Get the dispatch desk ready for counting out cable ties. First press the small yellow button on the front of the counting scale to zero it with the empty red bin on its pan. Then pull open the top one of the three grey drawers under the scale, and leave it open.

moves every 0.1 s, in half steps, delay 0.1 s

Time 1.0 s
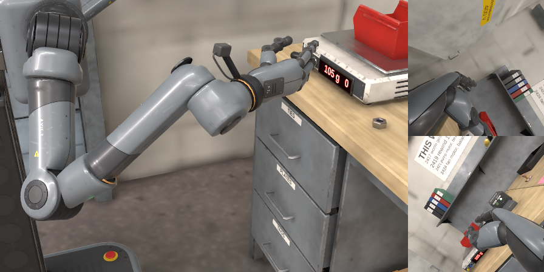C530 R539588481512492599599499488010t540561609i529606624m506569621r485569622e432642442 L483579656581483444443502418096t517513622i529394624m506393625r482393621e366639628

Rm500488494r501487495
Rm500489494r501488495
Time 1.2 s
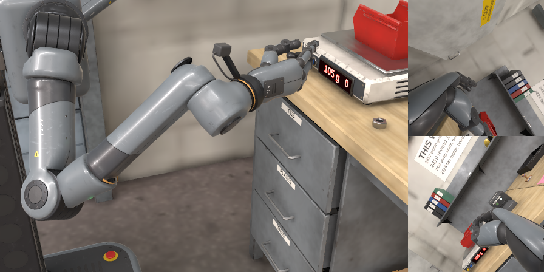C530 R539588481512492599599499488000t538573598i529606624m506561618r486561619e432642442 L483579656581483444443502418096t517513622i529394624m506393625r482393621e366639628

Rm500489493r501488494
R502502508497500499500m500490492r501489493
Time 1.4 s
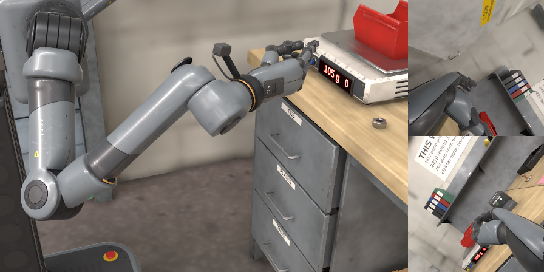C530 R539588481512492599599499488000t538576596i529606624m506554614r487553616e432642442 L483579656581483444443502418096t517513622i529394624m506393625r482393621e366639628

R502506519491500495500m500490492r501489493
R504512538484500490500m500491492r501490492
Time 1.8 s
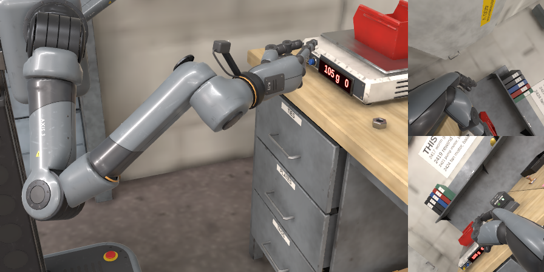C530 R539590488511500599599493489000t538576595i529606623m506541604r488539607e432642442 L483579656581483444443502418096t517513622i529394624m506393625r482393621e366639628

R509524577470500483500m500493491r501492491
R510524579470500483500m500494490r500492490
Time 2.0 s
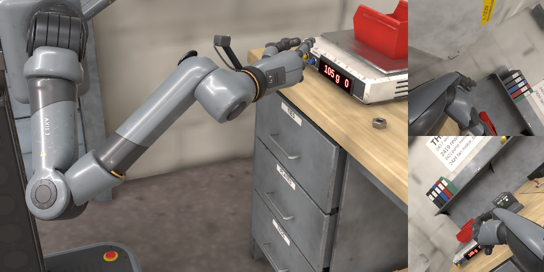C530 R541593496511511599599486491000t538576595i529606623m506536598r488533601e434641441 L483579656581483444443502418096t517513622i529394624m506393625r482393621e366639628

R510526579468500484500m500494490r500493490
R508526580467500482500m500495490r500494490
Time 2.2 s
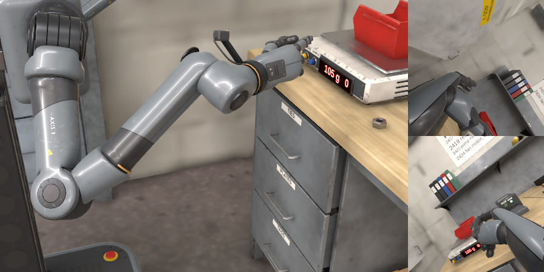C530 R542597505512522597597479493000t538576595i529606623m506533591r489528595e437640441 L482579656581483444444502418096t517513622i529394624m506393625r482393621e366639628

R508526580467498482500m500497492r500496492
R509524582467498482500m500499494r500498493
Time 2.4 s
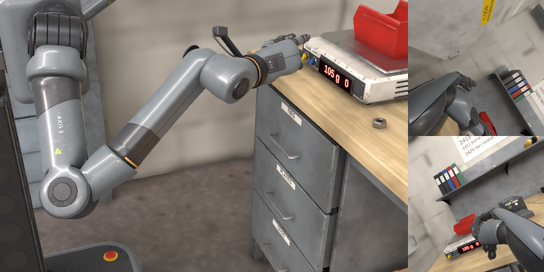C530 R543600514513533593596471497000t538576595i529606623m506529585r489525588e440639440 L483579656581483444443502418096t517513622i529394624m506393625r482393621e366639628

R509526582467500482500m500501495r500500495
R509526582467500482500m500501496r500500496
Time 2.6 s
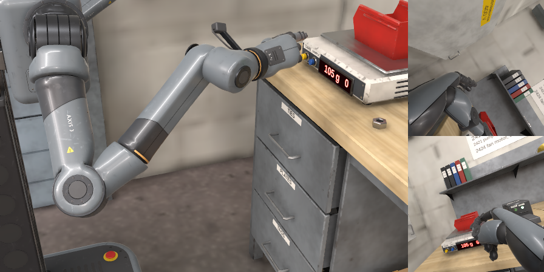C530 R544603523515544589593464502000t538576595i529606623m506529581r489523584e445639441 L483579656581483444443502418096t517513622i529394624m506393625r482393621e366639628

R509526582470500483500m500501496r500501496
R508526580470500483500m500502496r500501496
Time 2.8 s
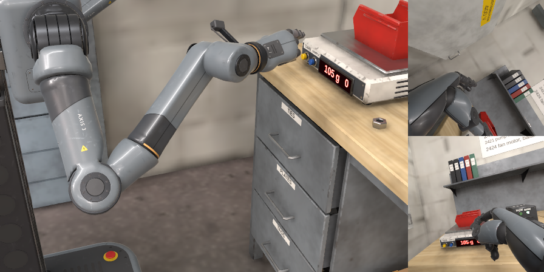C530 R545607532518553583591459507000t538576595i529606623m506530579r489524581e451640444 L483579656581483444444502418096t517513622i529394624m506393625r482393621e366639628

R508526580467498482500m500502496r500501496
R509526582467498482500m500502497r500501496
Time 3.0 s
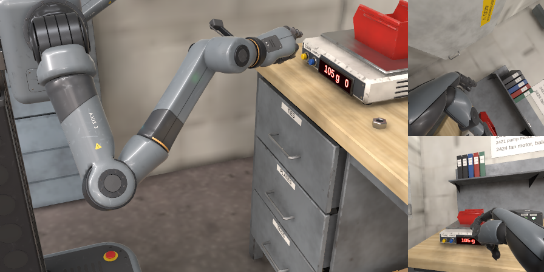C530 R546610540522562576588454512000t538576595i529606623m506531576r489525578e456641449 L483579656581483444444502418096t517513622i529394624m506393625r482393621e366639628

R509528582467500482500m500502497r500501496
R509528582467500482500m500502497r500501496
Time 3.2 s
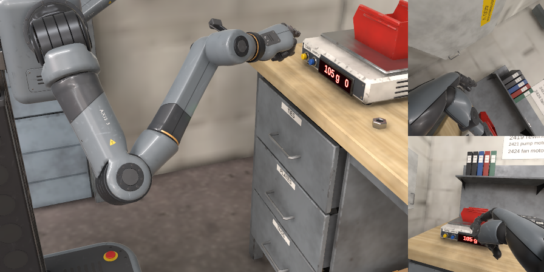C530 R547613549526569567584450519000t538576595i529606623m506532574r488525576e463641453 L483579656581483444444502418096t517513622i529394624m506393625r482393621e366639628

R507528583469498481500m500502497r500502496
R507528583470498483500m500502497r500502497
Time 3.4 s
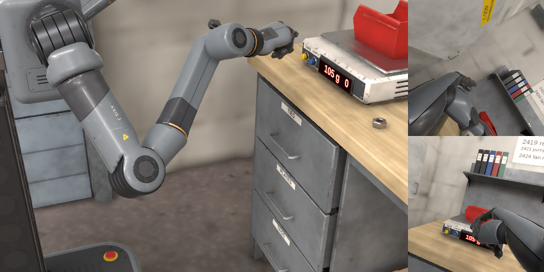C530 R548617558531575558581447526000t538576595i529606623m506534572r488526573e468641459 L483579656581483444444502418096t517513622i529394624m506393625r482393621e366639628

R507528583468500484500m500502497r500502497
R508526580470498483500m500503497r500502497
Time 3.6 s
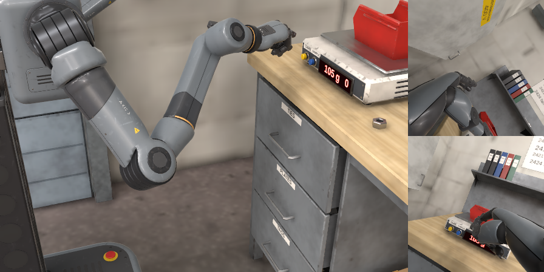C530 R549620567535580549577445533000t538576595i529606623m506535570r488527571e473641466 L483579656581483444444502418096t517513622i529394624m506393625r482393621e366639628

R506526576470498483500m500503497r500502497
R504522562476500487500m500503497r500502497
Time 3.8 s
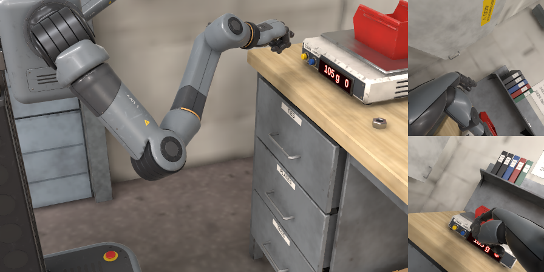C530 R550623576540582540573445540000t538576595i529606623m506537568r488529569e478640473 L483579656581483444444502417096t517513622i529394624m506393625r482393621e366639628

R504516542484500490500m500503497r500502497
R502508523491498495500r500502497
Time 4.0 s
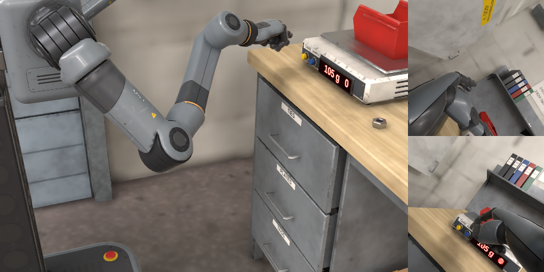C530 R551626582544583532571445545000t538576595i529606623m506539566r488530567e481638479 L483579656581483444444502417096t517513622i529394624m506393625r482393621e366639628

R500502509r500502497
R500500500500500500500r500503497
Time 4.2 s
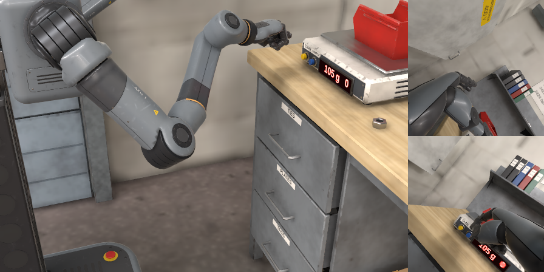C530 R551626584545584531569445547000t538576595i529606623m506540564r488531565e482638481 L483579656581483444443502418096t517513622i529394624m506393625r482393621e366639628

Rr500503497
Rr500503498
R502506504r500503498
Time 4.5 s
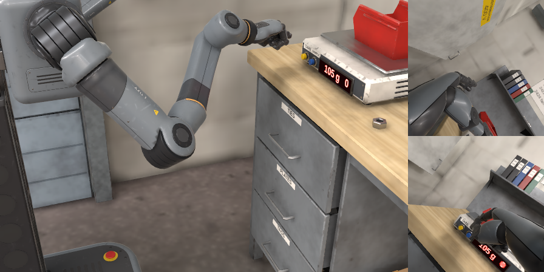C530 R551626584545584530570445547000t538576595i529606623m506540564r487534562e483638482 L483579656581483444443502418096t517513622i529394624m506393625r482393621e366639628

R506518508r500503498
R510536517r500502498
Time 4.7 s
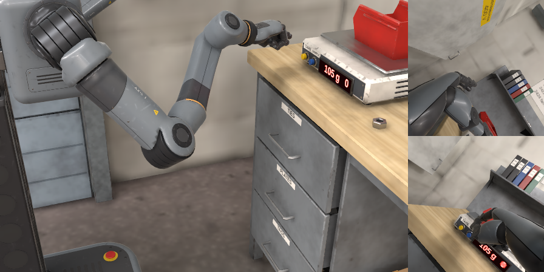C530 R552627584545584531569445547000t538576595i529606623m506540564r487536561e482638482 L483579656581483444443502418096t517513622i529394624m506393625r482393621e366639628

R513552529
R516562535e492508521
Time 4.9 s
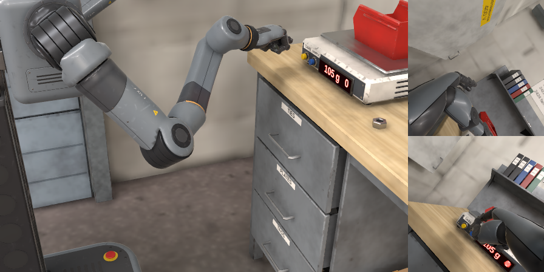C530 R553632587545584530570445547000t538576595i529606623m506540564r487537560e482638483 L483579656581483444443502418096t517513622i529394624m506393625r482393621e366639628

R519568536e493506523
R523558531
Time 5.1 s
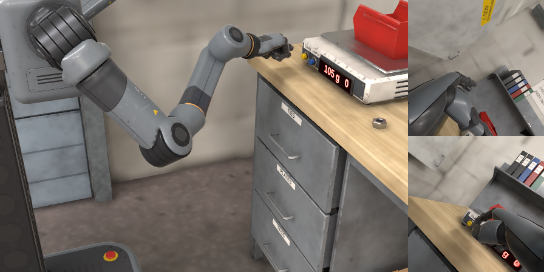C530 R555639591545584530570445547000t538576595i529606623m506540564r487538559e481639486 L483579656581483444443502418096t517513622i529394624m506393625r482393621e366639628

R525538526
R528520518
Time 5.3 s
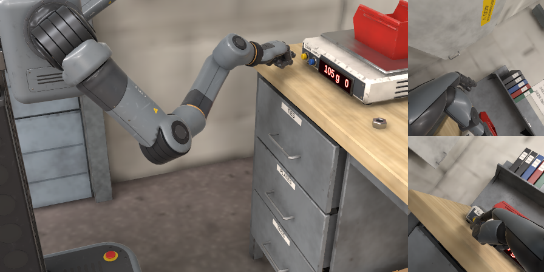C530 R558645594545584530570446547000t538576595i529606623m506540564r487538559e480640489 L483579656581483444444502418096t517513622i529394624m506393625r482393621e366639628

R527506512
R523498507
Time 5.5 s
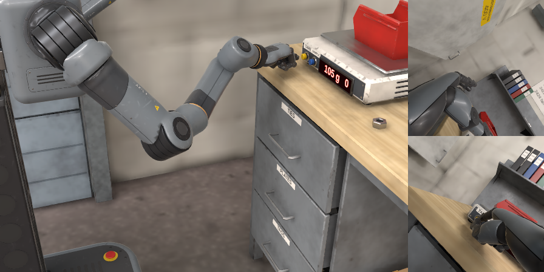C530 R561647596545584530570445547000t538576595i529606623m506540564r487538559e481639491 L483579656581483444444502418096t517513622i529394624m506393625r482393621e366639628

R519498507
R513500505
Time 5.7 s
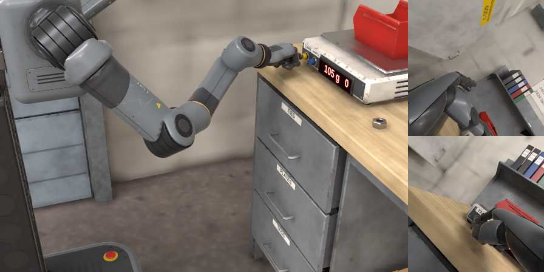C530 R563647597545584530570445547000t538576595i529606624m506540564r487538559e482638493 L483579656581483444443502418096t517513622i529394624m506393625r482393621e366639628

hold
R497502497i500504498
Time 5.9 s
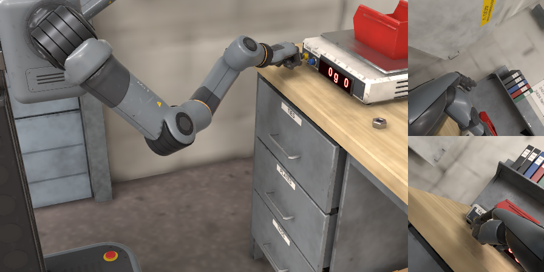C530 R564647597546583531569445547000t538576595i529604624m506540564r487538559e483637494 L482579655581483444443502418096t517513622i529394624m506393625r482393621e366639628

R483500492i501506497
R463496482i501508497
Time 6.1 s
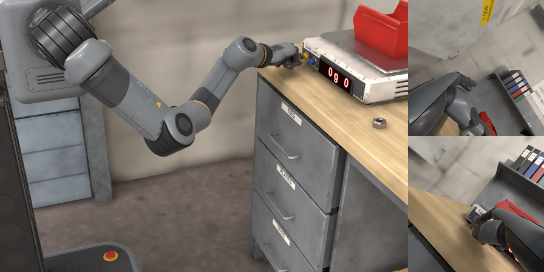C530 R563647597546584531569445547000t538576595i529604624m506540564r487538559e482638493 L483579656581483444443502418096t517513622i529394624m506393625r482393621e366639628

R443492471500502500500i501507497e476522463
R442492450499508498500i500501499e468526453
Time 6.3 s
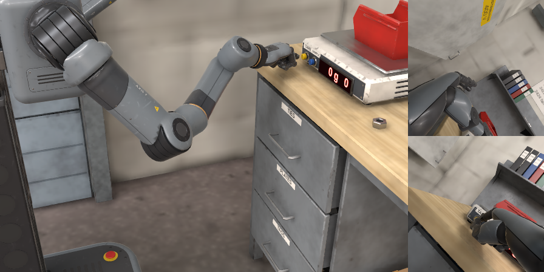C530 R558646594546584531569445546000t538576595i529608623m506540564r487538559e481639491 L483579656581483444443502418096t517513622i529394624m506393625r482393621e366639628

R454492429499514498500i500498501e460526446
R469492413502518499500i500499500e457522445
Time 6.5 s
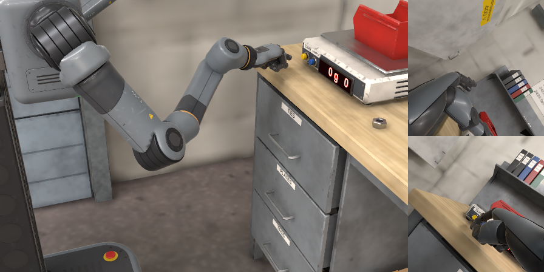C530 R552645588548583529571444544000t538576595i529606623m506540564r487538559e477642486 L482579656581483444443502418096t517513622i529394624m506393625r482393621e366639628

R480494408502522499500e457518445
R485494410499522498500
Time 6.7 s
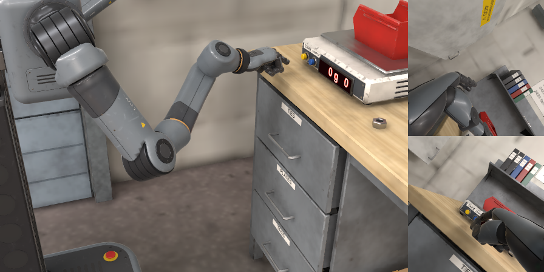C530 R549644578550583526573444538000t538576595i529606623m506540564r487537559e472645480 L483579656581483444443502418096t517513622i529394624m506393625r482393621e366639628

R487494418499520498500i500498501
R490494434500516500500i500497501
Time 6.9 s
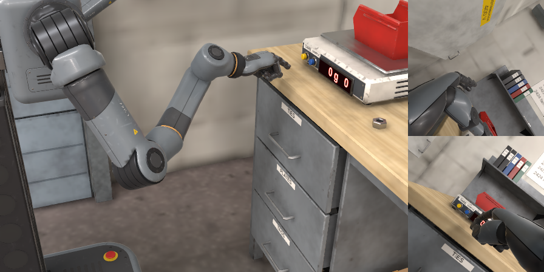C530 R548643568553582522576443532000t538576595i529607623m506540564r487538559e468646474 L483579656581483444443502418096t517513622i529394624m506393625r482393621e366639628

R494496452500510500500i500498501
R496498473499506498500i500501499
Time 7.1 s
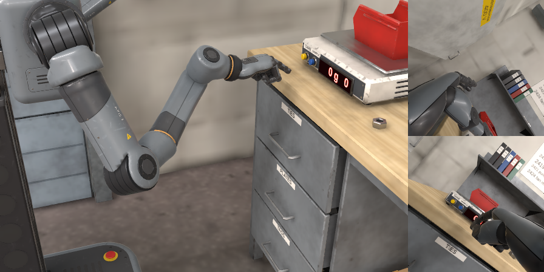C530 R547643562554582520577443528000t538576595i529604624m506540564r487537559e464647470 L482579656581483444443502418096t517513622i529394624m506393625r482393621e366639628

Ri500501500
Ri500501499
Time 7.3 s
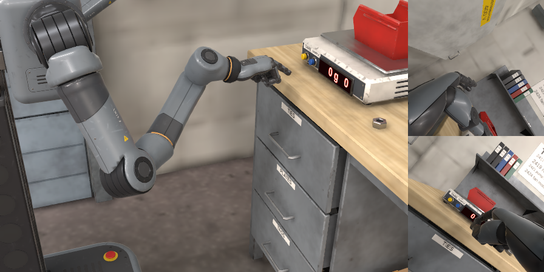C530 R546643560555582519577442527000t538576595i529605624m506540564r487538559e462648468 L483579656581483444443502418096t517513622i529394624m506393625r482393621e366639628

Ri500499500
Rt499497503i500499500m500499503r500499502
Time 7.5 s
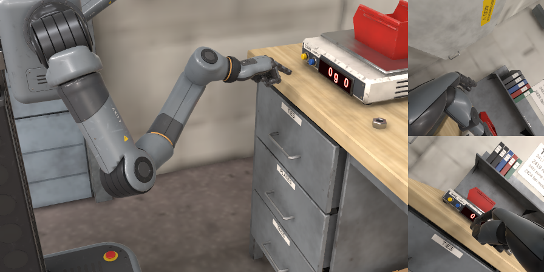C530 R546643560555582519577442527000t538576595i529605624m506540564r487538559e462648468 L483579656581483444443502418096t517513622i529394624m506393625r482393621e366639628

R498510501t483456527i500497500m500503536r501501535
R497528503t479449528i499494500m500529560r498532561
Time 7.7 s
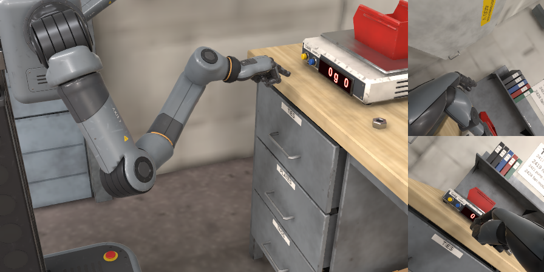C530 R546643560555582519577442527000t538574598i529601625m506539567r487536561e462648468 L483579656581483444443502418096t517513622i529394624m506393625r482393621e366639628

R495554509i499491499r498535553e484508499
R491578513502500499500m500527524e476510500
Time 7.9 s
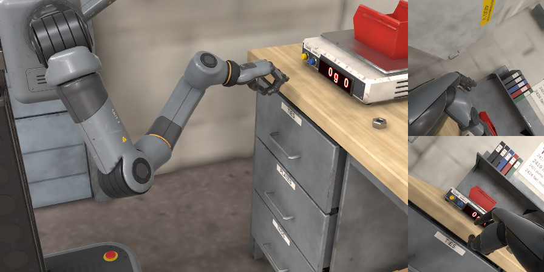C530 R546647560555582518577442527020t523537622i528596626m506551614r487549610e461648468 L483579656581483444443502418096t517513622i529394624m506393625r482393621e366639628

R488594517503500497500t497489501i499493499e469514505
R487604519t499490500i499490500e469514510
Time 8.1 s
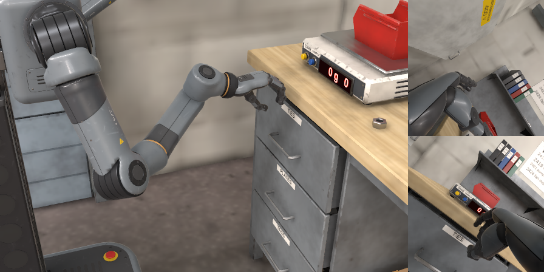C530 R545657562555581519577442526037t518526624i528591625m506568625r486568621e459649468 L483579656581483444443502418096t517513622i529394624m506393625r482393621e366639628

R493606519501500497500t499496500i499488500e479510516
R500602520t500503500i499488500e489508520
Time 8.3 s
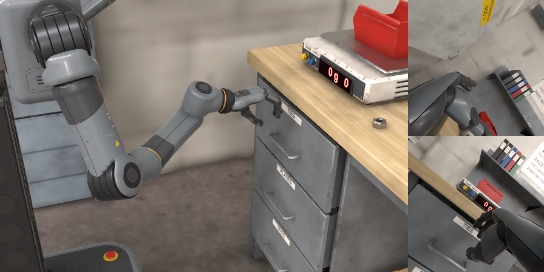C530 R544668564556580519576441526040t517520624i527584625m506569625r485569621e455651470 L483579656581483444443502418096t517513622i529394624m506393625r482393621e366639628

R515592517i499488500e504504527
R532578516t500505499i500499500m500499500e520500530
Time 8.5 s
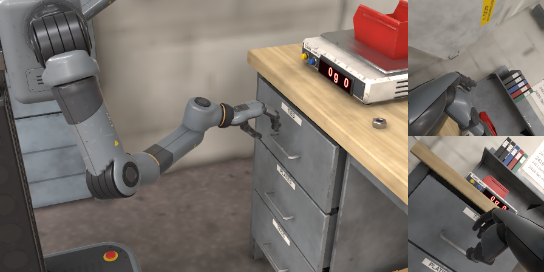C530 R544679566557580519576440526034t517522624i526577625m506569625r485569621e454652472 L483579656581483444443502418096t517513622i529394624m506393625r482393621e366639628

R537562514t501513497i500495499m500496499
R532548512t500501500i500495500m500500499
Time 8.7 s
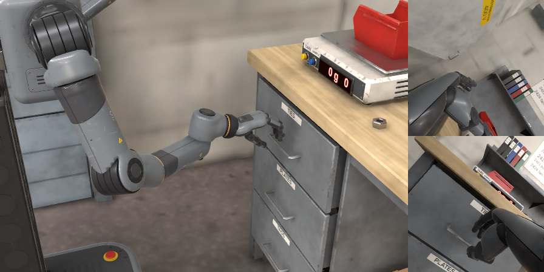C530 R548688568557580519576440526029t517525623i526574625m506568625r485569621e456652475 L483579656581483444443502418096t517513622i529394624m506393625r482393621e366639628

R526534508t500504499i500495499m500499499
R520526506t499494501i500497500m500502500
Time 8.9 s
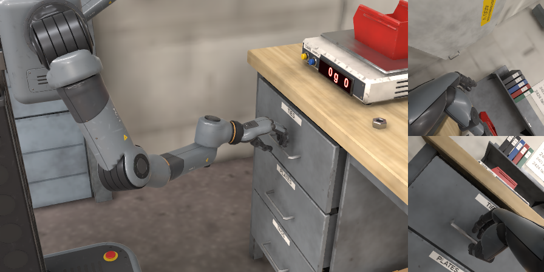C530 R551692569557580519576440526022t517529623i526570625m506567624r485569621e459651479 L483579656581483444444502418096t517513622i529394624m506393625r482393621e366639628

R512518503m500501501
R504508500t500496501
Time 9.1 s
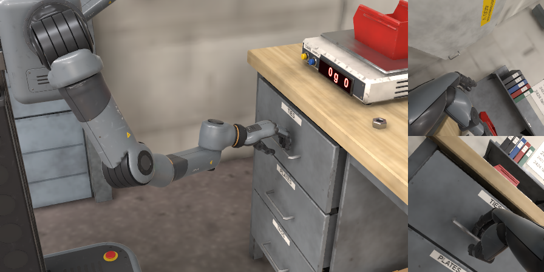C530 R553695570557580519576440526024t517528623i526569624m506567624r485569621e461651481 L483579656581483444443502418096t517513622i529394624m506393625r482393621e366639628

hold
hold
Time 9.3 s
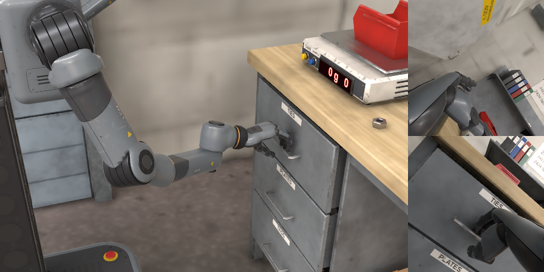C530 R554695570557580520576440526027t517525624i525568624m506568625r485569621e461651481 L483579656581483444443502418096t517513622i529394624m506393625r482393621e366639628

R500500500t500501500i500501500m500499500
Rt500506500i500496500m500495500r500495500
R503502501m500495500
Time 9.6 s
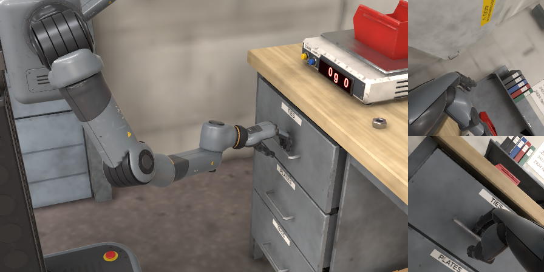C530 R554695570557580520576440526026t517525624i525568624m506568625r485569621e461651481 L483579656581483444443502418096t517513622i529394624m506393625r482393621e366639628

Rt500505500m500495500r500495500
R501502502t500505500i500496500m500495500r500495500
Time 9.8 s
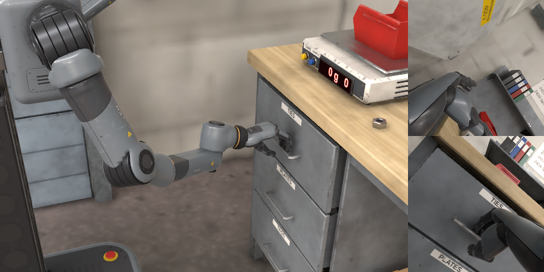C530 R554696570557580519576440526019t517529624i525566624m506564625r486565621e462651481 L483579656581483444443502418096t517513622i529394624m506393625r482393621e366639628

R501502502t500504500i500496500m500495500r500499500
R500502500t500504500i500496500m500494500r500501500
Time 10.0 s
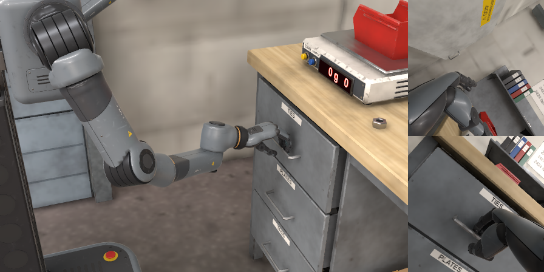C530 R554696570557580519576440526015t517532624i525564624m506562625r486564621e462651482 L483579656581483444443502418096t517513622i529394624m506393625r482393621e366639628

R487502495t500505500i500496500m500494500
R471502489i500498500m500499499
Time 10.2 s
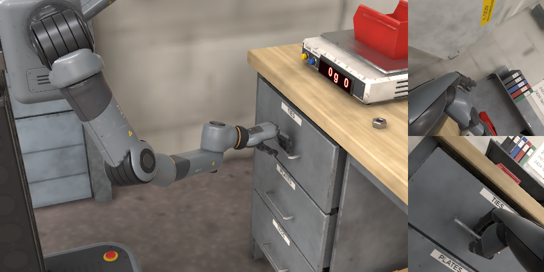C530 R554696570557580520576440526009t517534624i525561624m506559625r486564621e462651482 L483579656581483444443502418096t517513622i529394624m506393625r482393621e366639628

R445500481499500503500t500505500i500499500
R424500473t500505500
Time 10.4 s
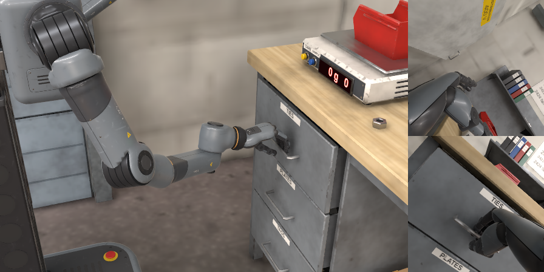C530 R552696569557580520576440526007t517537624i525563625m506559626r486565621e460651480 L483579656581483444443502418096t517513622i529394624m506393625r482393621e366639628

R408500467499500503500t500502499i500495499m500496498r500498499
R398500465497500503500t501511495i499489496m500493497r500497499e436504446
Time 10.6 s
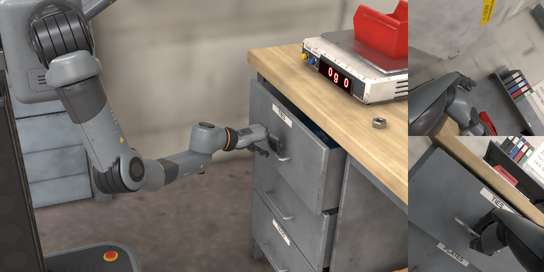C530 R544696567556581519576441526006t517540624i525564626m506561626r486566622e454653476 L483579656581483444443502418096t517513622i529394624m506393625r482393621e366639628

R393500463497500503500t503521490i499483494m500489496r500495498e435498444
R393500463498500505500t504527486i498479492m500488495r500495498e432496448
